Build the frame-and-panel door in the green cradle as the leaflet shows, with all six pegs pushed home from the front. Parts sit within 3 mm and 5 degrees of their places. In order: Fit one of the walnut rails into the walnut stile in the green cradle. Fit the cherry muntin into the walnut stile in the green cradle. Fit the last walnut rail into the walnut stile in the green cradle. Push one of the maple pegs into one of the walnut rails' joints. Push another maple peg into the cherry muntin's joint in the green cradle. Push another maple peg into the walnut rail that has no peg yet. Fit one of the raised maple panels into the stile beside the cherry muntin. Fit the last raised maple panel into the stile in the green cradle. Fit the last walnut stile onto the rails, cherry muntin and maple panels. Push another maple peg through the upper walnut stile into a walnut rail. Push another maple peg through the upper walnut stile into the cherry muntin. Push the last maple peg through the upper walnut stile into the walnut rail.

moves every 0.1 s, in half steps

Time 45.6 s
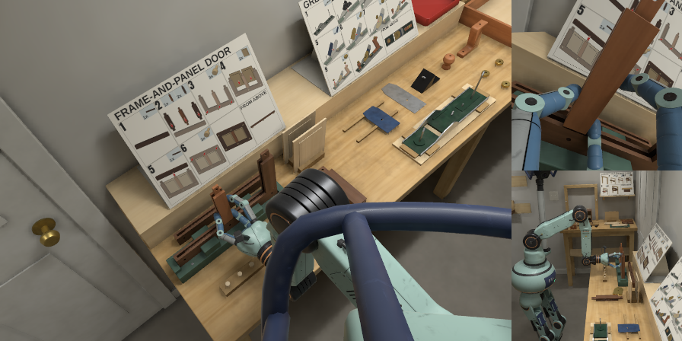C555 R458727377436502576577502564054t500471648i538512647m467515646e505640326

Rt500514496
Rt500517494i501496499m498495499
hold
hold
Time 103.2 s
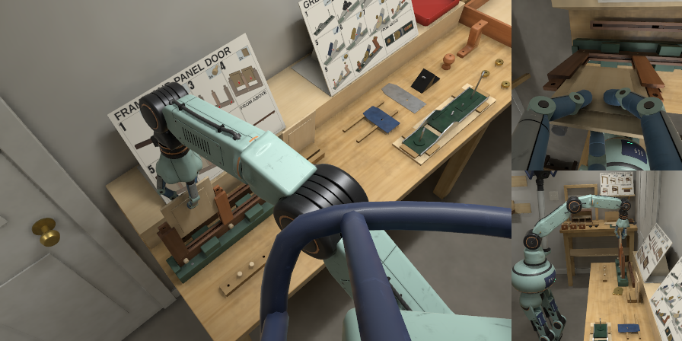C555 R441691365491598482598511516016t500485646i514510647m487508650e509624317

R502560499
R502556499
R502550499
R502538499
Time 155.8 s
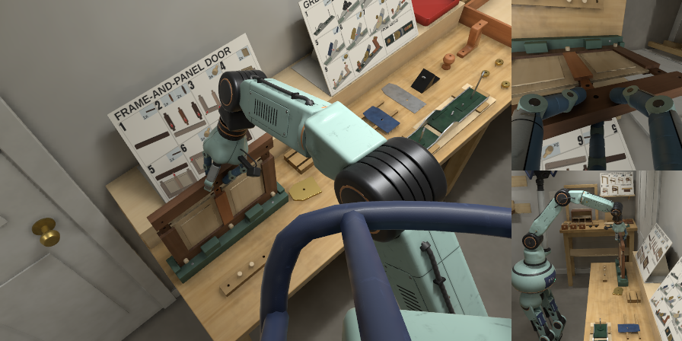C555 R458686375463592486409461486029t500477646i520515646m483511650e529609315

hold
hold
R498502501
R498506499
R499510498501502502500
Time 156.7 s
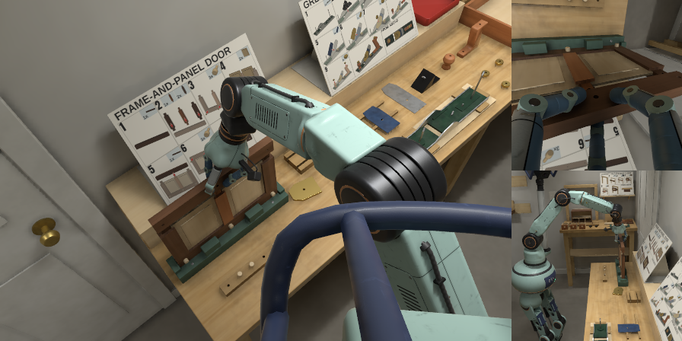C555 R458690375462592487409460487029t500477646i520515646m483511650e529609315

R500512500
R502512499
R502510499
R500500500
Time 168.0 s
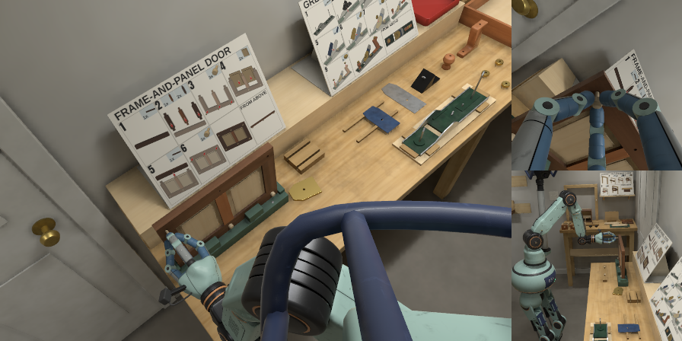C555 R433700345438500579568450554009t500488646i510506646m488507646e498618291

R492500508
R493500510
R493500510
R494500508
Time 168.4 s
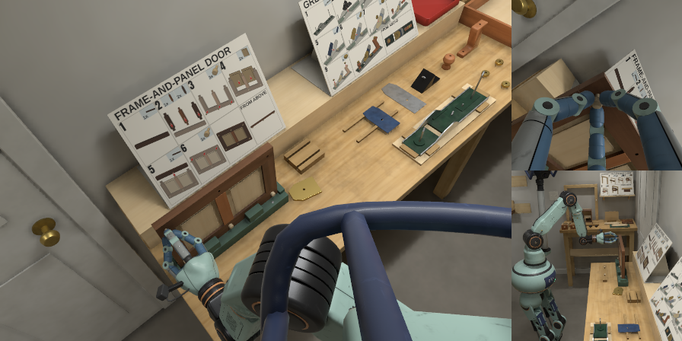C555 R431700347438500578568450554009t500488646i510506646m488507646e498618292

R495500505
hold
hold
hold
hold
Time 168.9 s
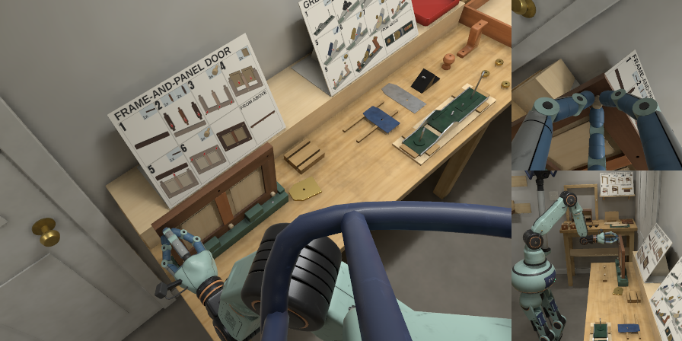C555 R430700348438500578568450554009t500488646i510506646m488507646e498618292

Rt500502499i498499499m502499499
R500502500t500499500i501500500m499500500
Rt500497500i502501500m498501500
Rt500496500i503502500m497502500
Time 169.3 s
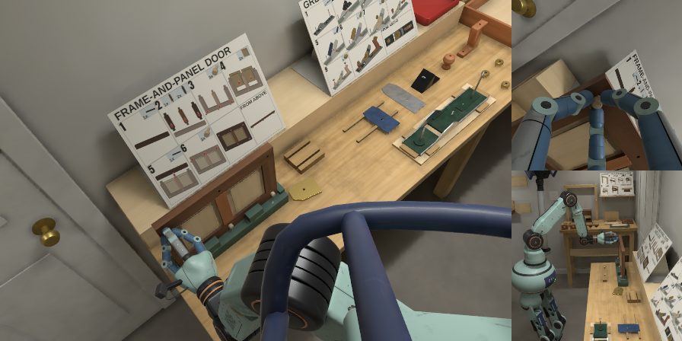C555 R430700348438500578568450554013t500486646i512507646m487507646e498619292

hold
Rt500498500i502501500m499501500
Rt500498500i502501500
hold
Rm499500500
Rm499500501
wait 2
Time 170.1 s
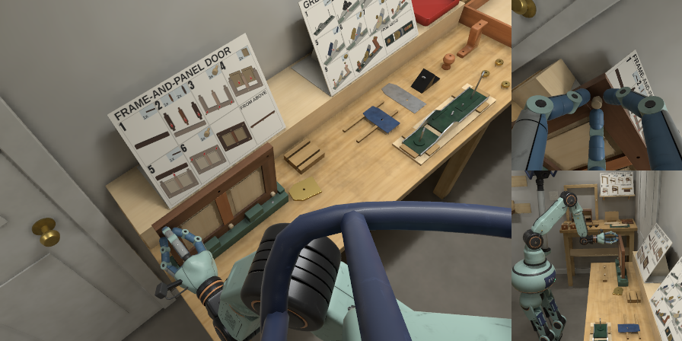C555 R430700348438500578568450554020t500482646i515509646m484509647e498619292

R505502495
R511502487
R514500484
R515496486
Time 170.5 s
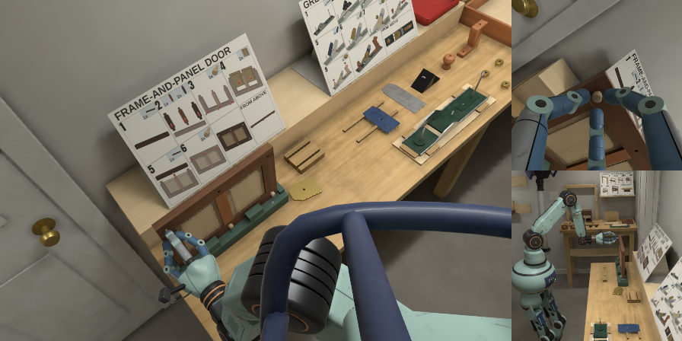C555 R433700345438500578568450554020t500482646i515509646m484509647e498618291

R518492497
R519488509
R513488517
R505492517
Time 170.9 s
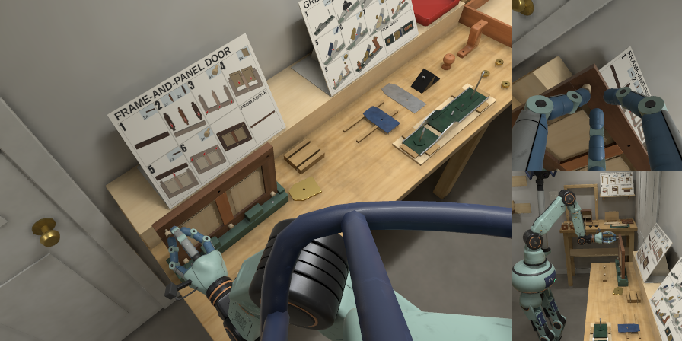C555 R436698347438500578568450554020t500482646i515509646m484509647e500616292

R499498511
R497500505
R495500505
R494500510
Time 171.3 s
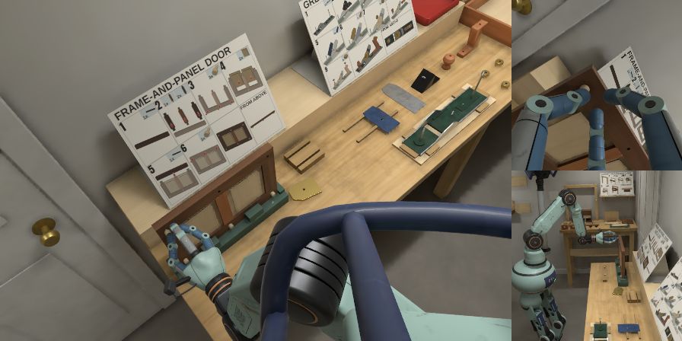C555 R435697348438500578568450554020t500482646i515509646m484509647e501616293

R496500507
R497500503
hold
hold
hold
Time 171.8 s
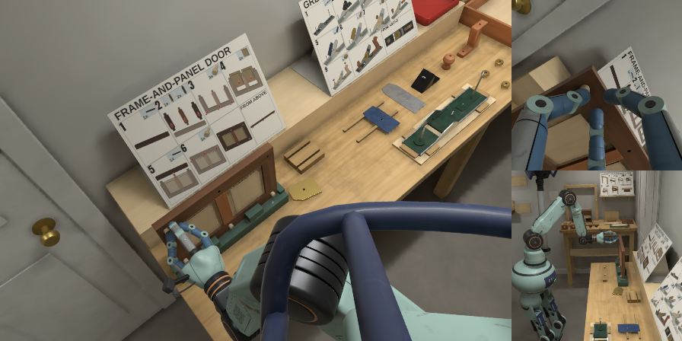C555 R435697349438500578568450554020t500482646i515509646m484509647e501616293

hold
R514498484498500499500t500498501i502501501m499501500
R529500471493498496500
R539514477478490487500t500498500i502501500
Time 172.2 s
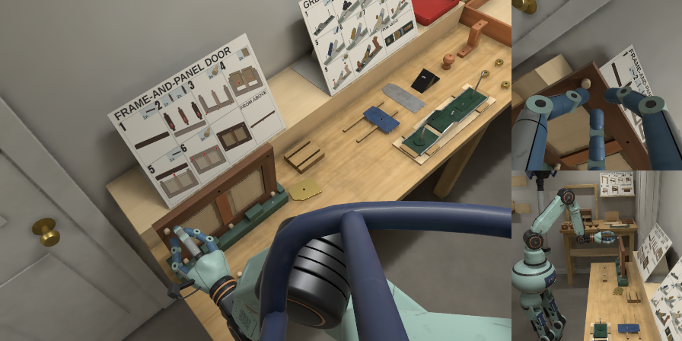C555 R438698345437505577565451557022t500481647i517510647m483510647e502614292

R541534491463482479500
R540548501453480472500
R537556506449482466500
R537560504449484464500
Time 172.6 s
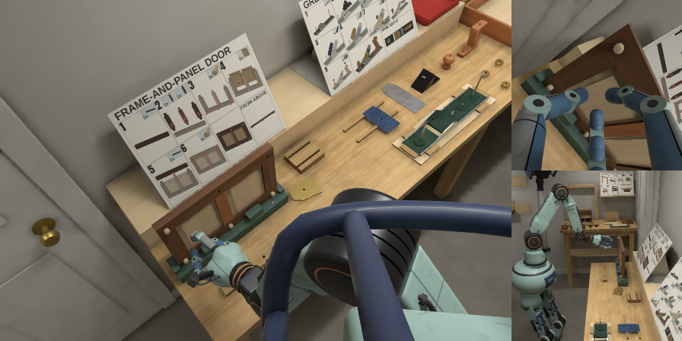C555 R447710345432543560547462580024t500480646i517510646m483510647e517604294

R535562505450488462500
R532562504451494458500
R529562500452498453500
R529562498453502451500
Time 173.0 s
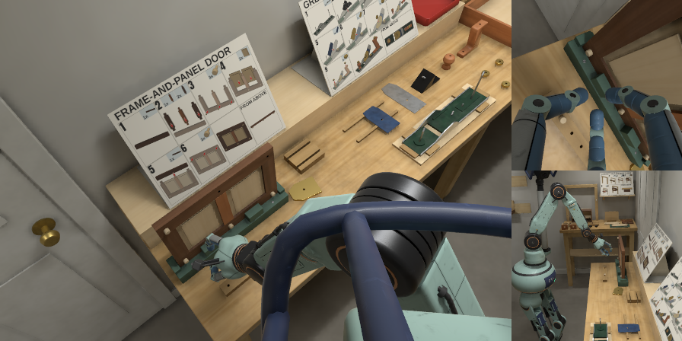C555 R454724345450579536535481592024t500480646i518510646m483510647e524601297

R528562496455504450500
R528560494459506451500
R525556493462506452500
R524548495469506457500
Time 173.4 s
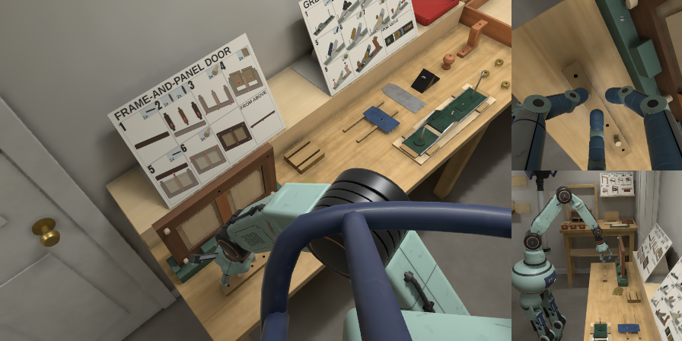C555 R461737343482598511535496594024t500480646i518510646m483510647e517608303

R517540495478504465500
R513528496484504473500
R508518498491502482500
R504510499495502491500
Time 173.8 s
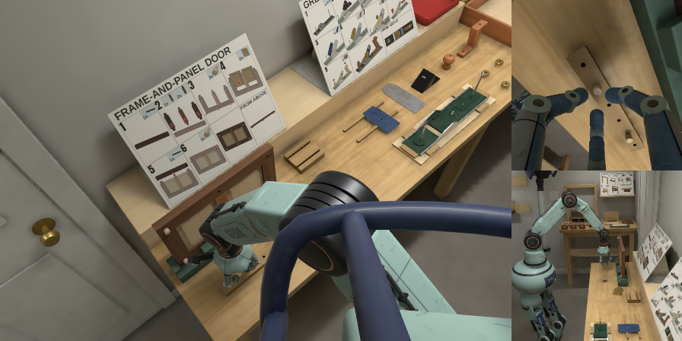C555 R464743342500600501536500593024t500480646i518510646m483510647e511615308

hold
hold
hold
R498508501
R496518501
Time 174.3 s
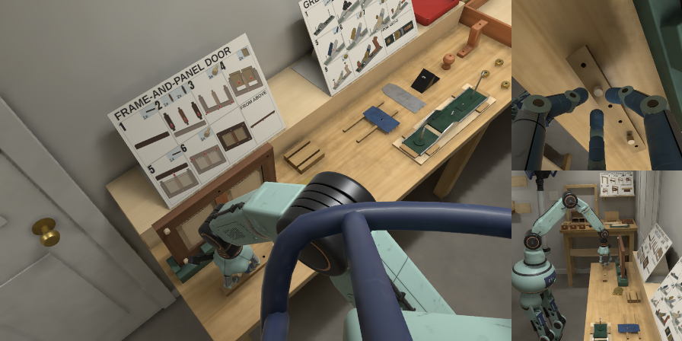C555 R463744342500600500537500593024t500480646i518510646m483510647e510616308

R496524501
R498524501
R500520500
R500516500
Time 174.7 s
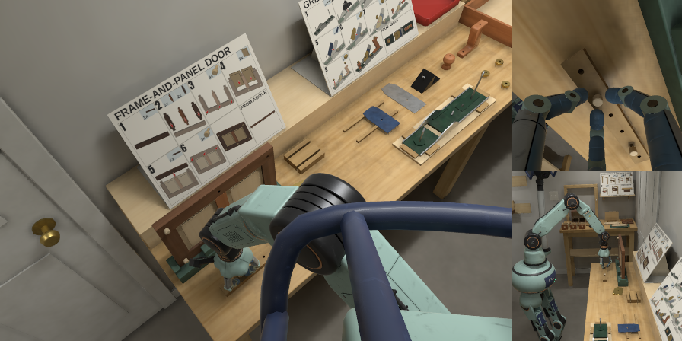C555 R463749342500600500537500593024t500480646i518510646m483510647e508619310

hold
hold
hold
R500500500498498501500
hold
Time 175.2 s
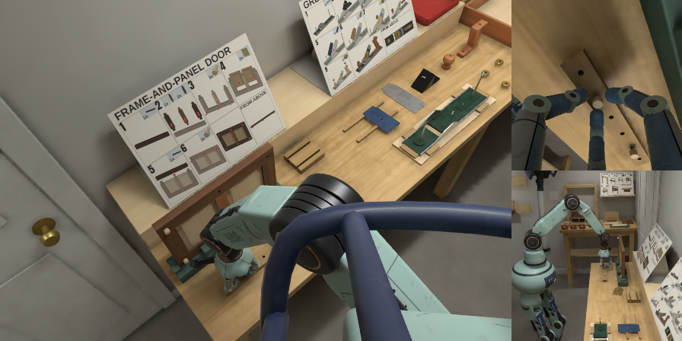C555 R463749342500600500536500593024t500480646i518510646m483510647e508620310

R500500500500500500500
R500500500
hold
Rt500505500i496498500m505497499
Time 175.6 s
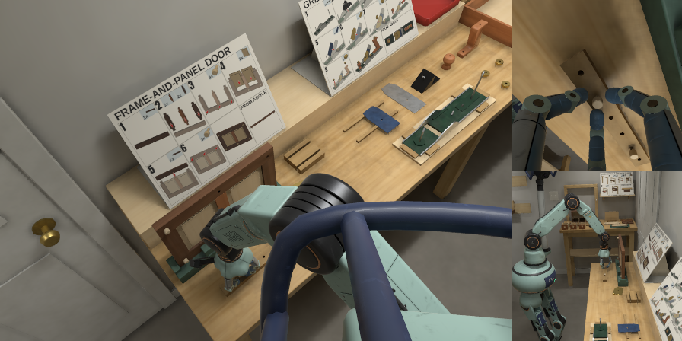C555 R463749342500600500536500593024t500480646i517510646m483510647e508620310

hold
Rt500505500i496498500m505497500
Rt500504500i496497500
Rt500505498i493496497m506496497
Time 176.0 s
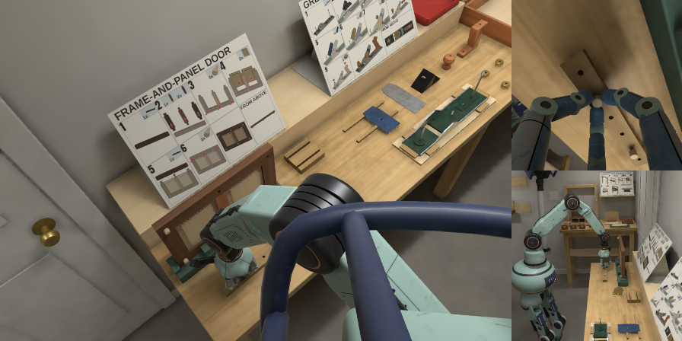C555 R463749342500600500536500593012t500486646i513507647m489507647e508620310

Rt500501500i498499500m501500500
Rt500503499i497498498m504498498
Rt500506497i493496496m508496496
R500496500t500508496i490494494m510494494
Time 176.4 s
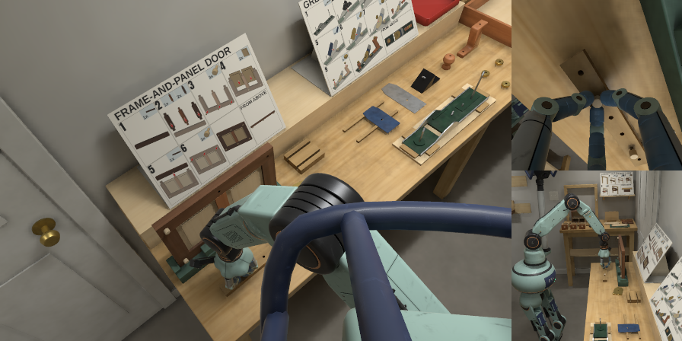C555 R463749342500600500536500593009t500488646i511507646m490506646e508620310

R500478500t500506496i492495495m509495495
R502456501504500505500t500506497
R507440510514498521500i491495495m509494495
R512432520527498536500t500509496i488494494m511493493
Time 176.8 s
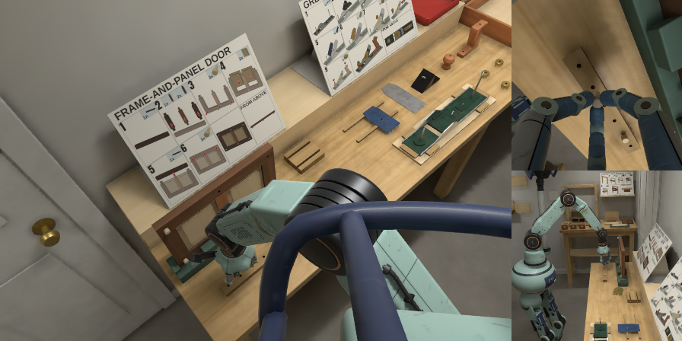C555 R463739344489599507536497593008t500488646i511506645m491506646e513613307

R515430525535498544500i488494493m512493493
R513434525540496547500
R512438528544498548500i489494494m511493494
R510440528548500545500
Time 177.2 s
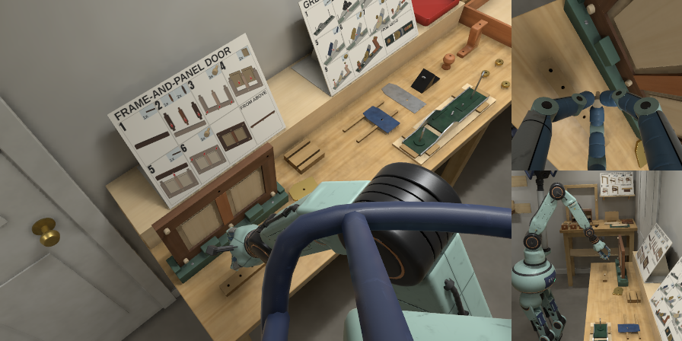C555 R465725350457583536538481590008t500488645i511506645m491506646e527601299

R510438528550502544500
R508440527549502542500t500507497i490495495m510494494
R505440524553506541500m509494494
R503440524554508539500m509494495
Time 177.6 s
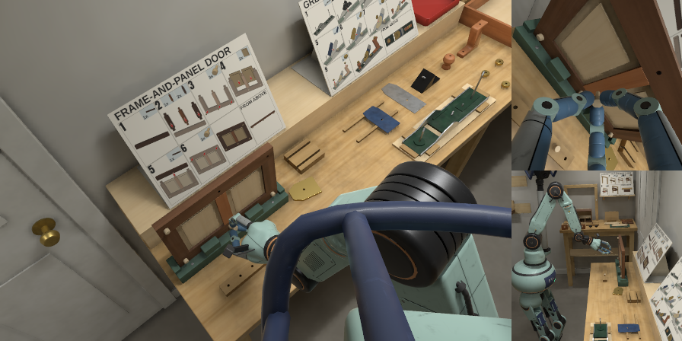C555 R467711357438548563550462578008t500488646i511506646m491506646e530599298

R503444524554510537500t500506497i491496496m508494496
R501450525551512534500i492496496m507495496
R496462522545510529500
R491476521537508523500t500505498i493496497
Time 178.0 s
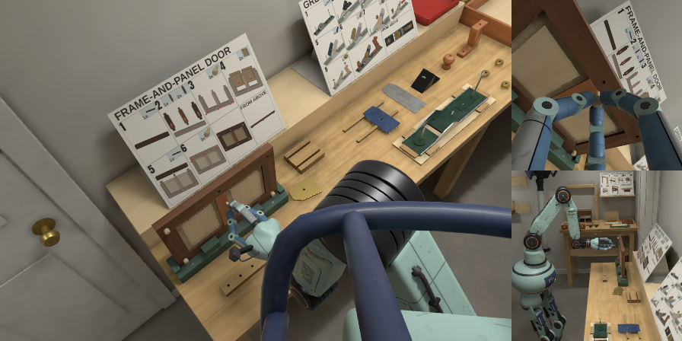C555 R467699362437509577564451559008t500488646i511506646m490505646e521607305

R486494523523506514500i494497497m506496496
R484506523510504507500
Rt500504498m505497497
R497504505502500501500i494497497
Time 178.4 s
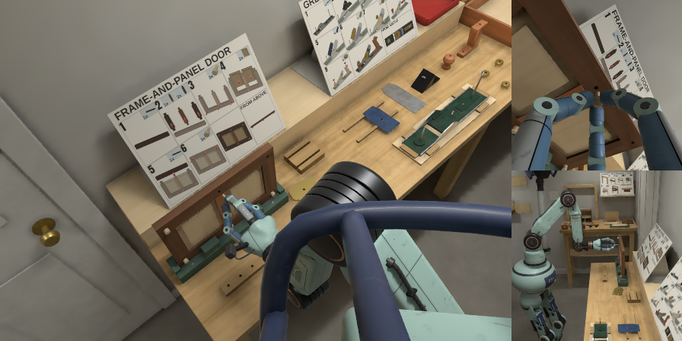C555 R465699366438500579568450553009t500488646i511506646m490506646e515614310

hold
hold
R498500501t500505498m506496497
R497502503498494501500
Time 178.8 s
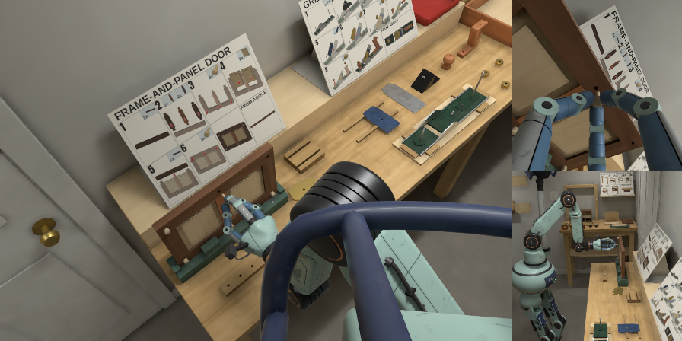C555 R464699366438500578568450554009t500488646i511506646m490506646e515614310

R495502504498490499500
R493502506
R492500508
R493502510
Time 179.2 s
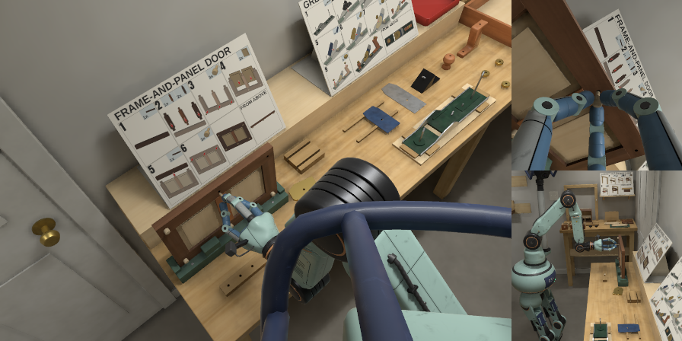C555 R463700367435501576565450557009t500488646i511506646m490506646e516614311

R494502510t500504498i495498498m505497498
R496500509
R494500510
R492500508t500503498m504497497
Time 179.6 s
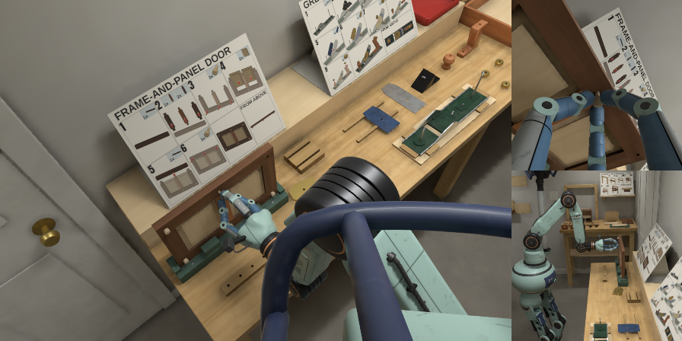C555 R462700370435501576565450557009t500488646i512507646m490506647e516614312

R492500508i496498497
R492500508i496498498
R492500508t500505498i495497497m506496497
R495500505t500508497i491494495m509494495
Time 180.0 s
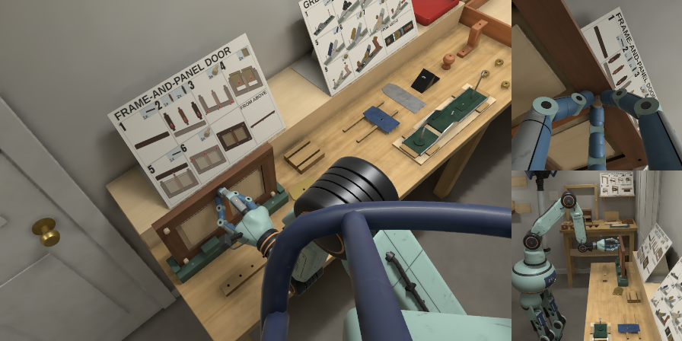C555 R460700371435501576565450557009t500488646i512507646m490506646e516615313

R499500502t500509496i489493494m511493494
Rt500508496i489494494
Rt500507496i490495495m509494495
Rt500506497i492496496m508495496
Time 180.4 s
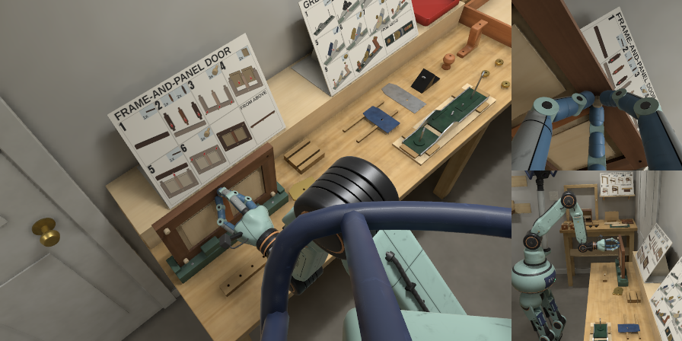C555 R460700372435501576565450557008t500488646i511506646m490505646e516615313

Rt500503499i496498498m504497498
Rt500499500i500499500m500500499
Rt500498500i502501500m498501500
Rt500497500i503502500m497502500
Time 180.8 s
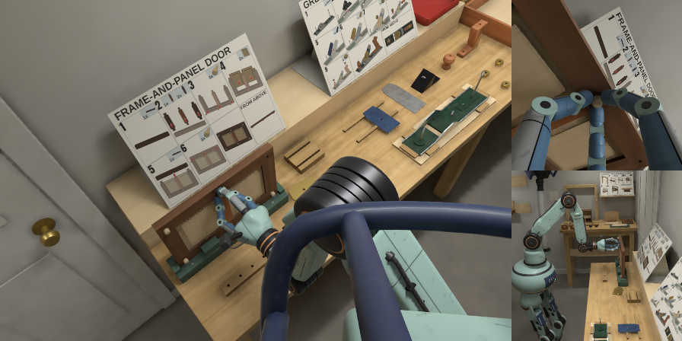C555 R460700372435501576565450557012t500486646i513507646m489506646e516615313

hold
Rt500498500i501501500m497501500
Rt500498500m498501500
Ri501500500m498501500
R500502500
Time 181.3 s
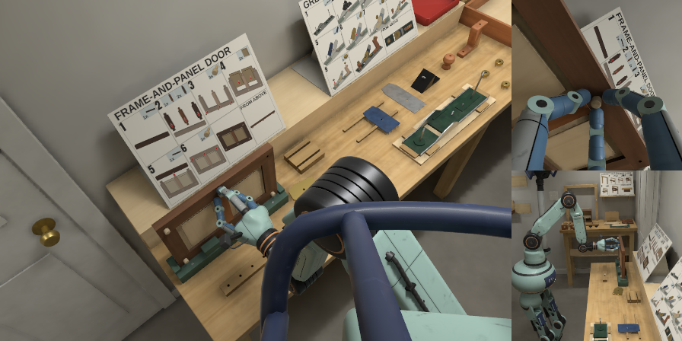C555 R460700372435501576565450557018t500483646i515508646m485508646e516615313

Ri501501501
hold
hold
R501502498t500499500
R506502492
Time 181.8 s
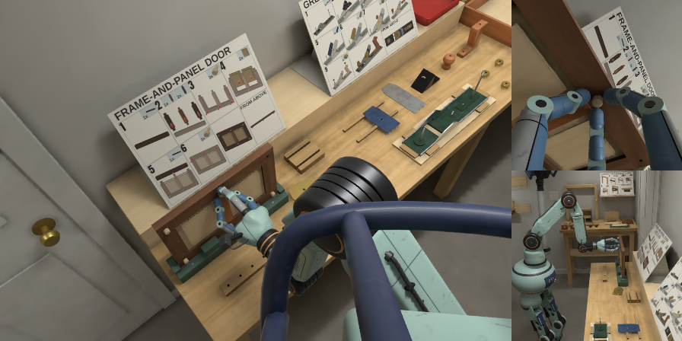C555 R460700371435501576565450557020t500482646i516509647m485508646e516615313

R511500487
R513496488
R515494496
R517488508
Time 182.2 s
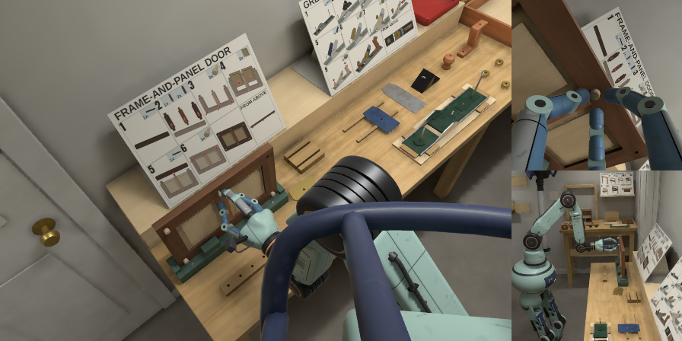C555 R463699369435501576565450557020t500482646i516509647m485508646e517614312

R513488515
R507490517
R501496510
hold
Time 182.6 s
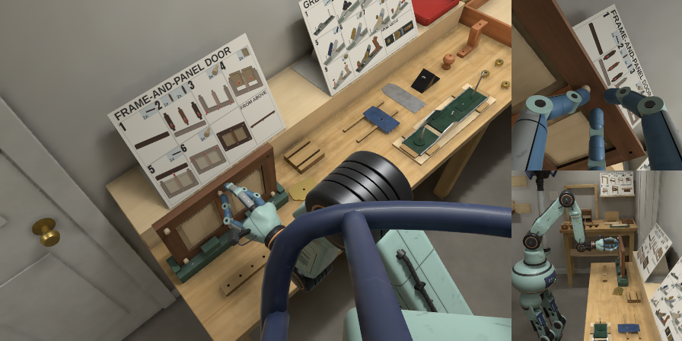C555 R465698372435501576565450557020t500482646i516509647m485508646e520613313

R499500502
R495500505
R496500507
hold
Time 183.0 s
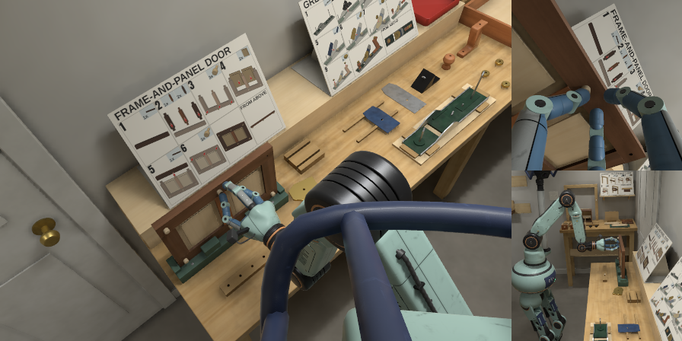C555 R464698373435501576565450557020t500482646i516509647m485508646e520613313

hold
R501500498t500498501i501501500m498501501
R512498484498500499500i502501500
R525498470495498495500m498501500
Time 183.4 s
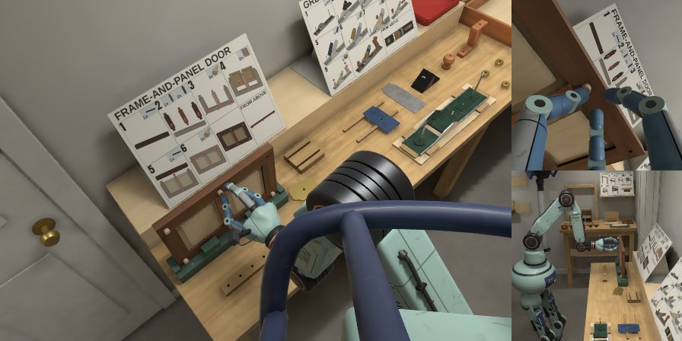C555 R466698371435503576565450557023t500480647i517510647m483509647e520612312

R531512469481498484500m499501500
R531532477468500474500
R529546486457500466500
R526556491452498461500
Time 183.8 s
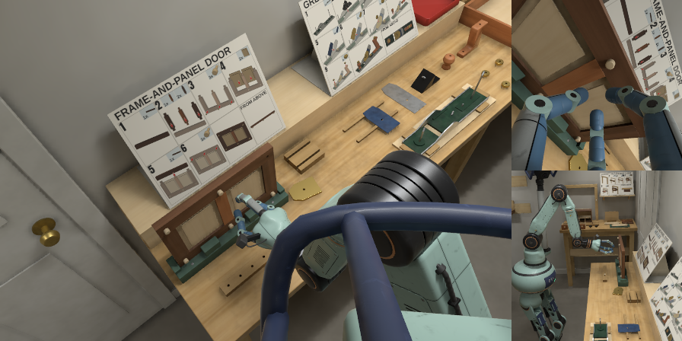C555 R472706366438534571555454570024t500480647i518510647m483510647e528603305

R523560494451500460500
R524562495451500458500
R524562495451500458500
R524562495453502457500
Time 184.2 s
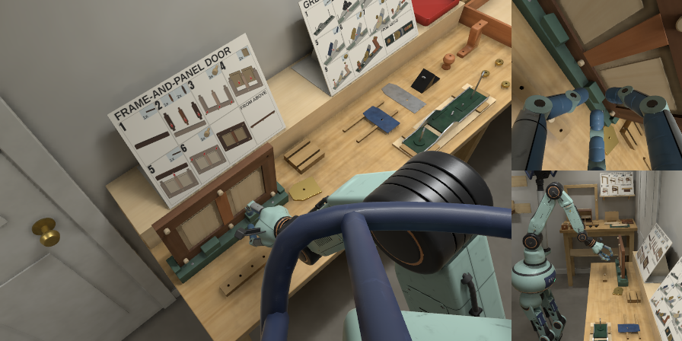C555 R478721364454572552543467584024t500480647i518510647m483510647e534599302

R523562494451502458500
R521562494451504458500
R524560495453504459500
R521556494456502462500
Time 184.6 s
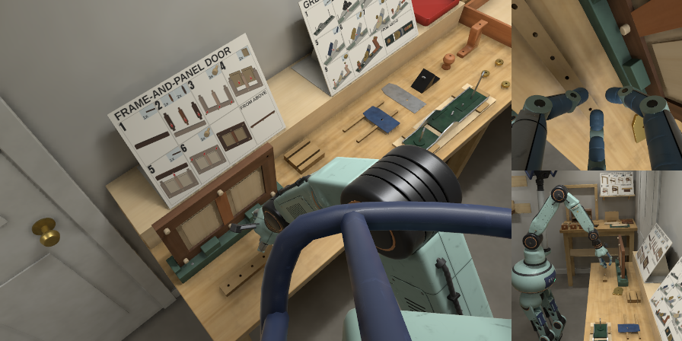C555 R483734362480595522537486592024t500480647i518510647m483510647e530604308

R519548493462502467500
R515540494470502473500
R512528497478500481500
R508518498486500487500
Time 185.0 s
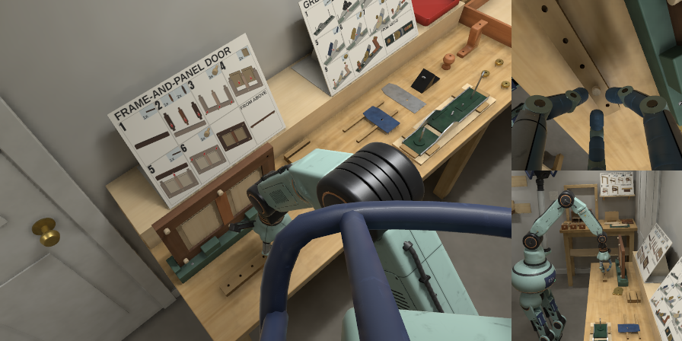C555 R487742361498600502537499593024t500480647i518510647m483510647e524613316

R504510499493500491500
R501504498497500497500
hold
hold
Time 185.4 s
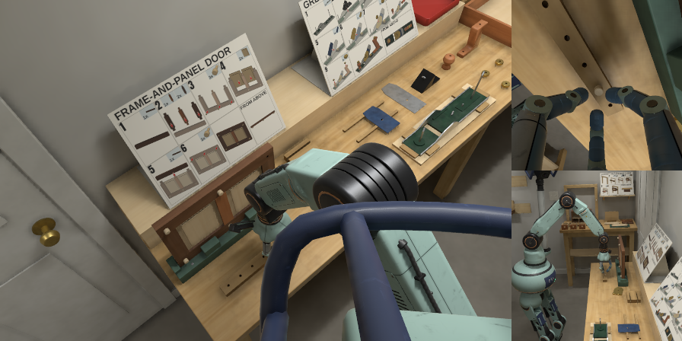C555 R487743360500600500537500593024t500480647i518510647m483510647e523614317

R501510502
R499522502
R497526503
R499524502
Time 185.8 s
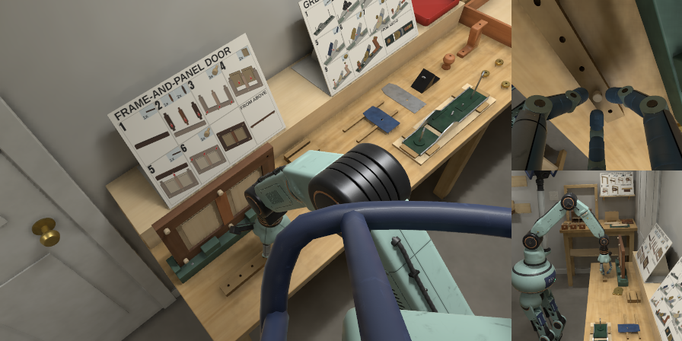C555 R487747361500600500537500593024t500480647i518510647m483510647e521617319

R501520502
R500516500
R500510500
hold
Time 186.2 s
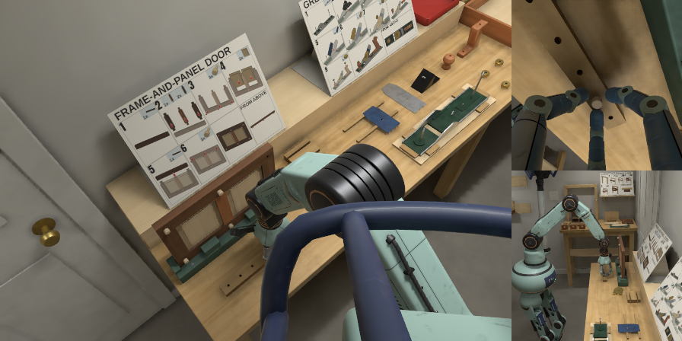C555 R487750361500600500537500593024t500480647i518510647m483510647e520619321

R500500500
hold
Rt500506500i495497500m504497500
hold
Rt500506500i495497500m505497500
Rt500504498i496498498m504498498
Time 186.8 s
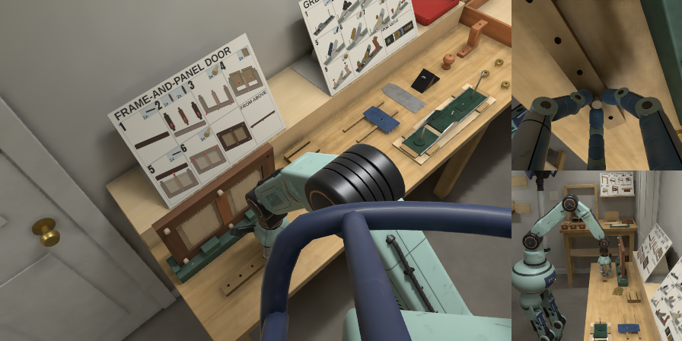C555 R487750361500600500537500593014t500486647i513508647m487507647e520619321

R500496500t500508496i490494495m510495495
R500482500t500501500i499499500m501500500
R501464502502500501500t500501500i498499499m502499500
R504444507516500512500t500505498i493496497m506497497
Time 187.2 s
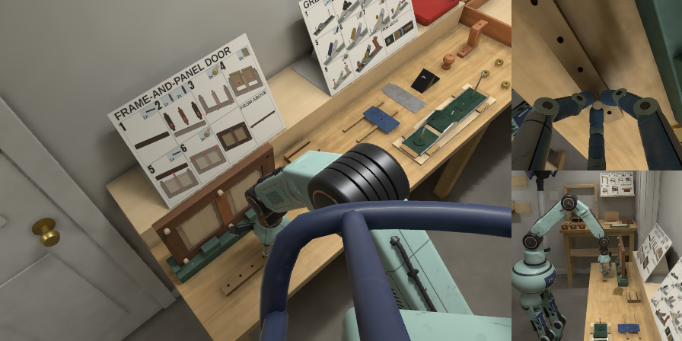C555 R487746361499600501537499593011t500487647i512507647m488507647e522616319

R510434512529500523500t500507496i490495494m509495494
R514430519542500532500t500506497i492496496m507496496
R516432527548502537500t500504498i494497497m506497497
R514436527551502540500t500505498i493496497m507496497
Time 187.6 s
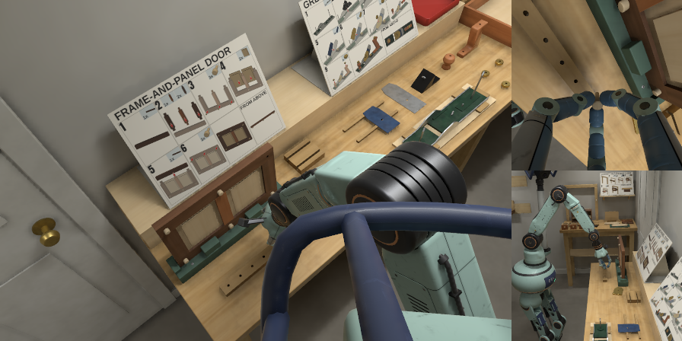C555 R489731366478593529539481590009t500489646i511506646m489506646e533603308

R515440531552502539500i493496496
R515440533552502537500
R518438534554502537500m506497497
R518438534554502539500t500504498i494497497
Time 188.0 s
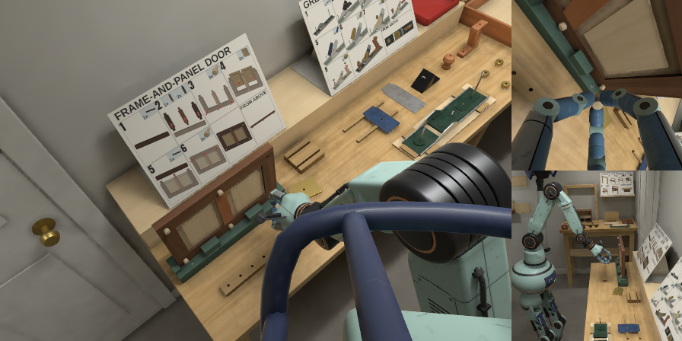C555 R492717374456566561549460578009t500488646i511506646m489506646e540598304

R518440536553500541500m505497497
R517442537551498542500t500503498i495498497
R515446537549496540500i495498498m505497498
R510458535543496536500t500504498
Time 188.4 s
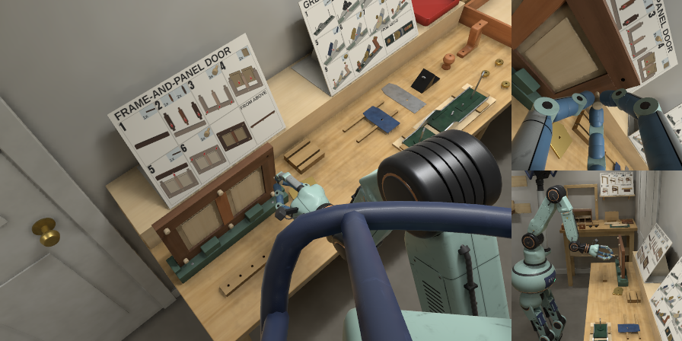C555 R495703382442525578561451562009t500488646i511506646m489506646e541604314

R505472534535498530500t500506497i492496496m508496496
R495490533524498520500i491495495
R489506528513498511500i492496496
R490508517
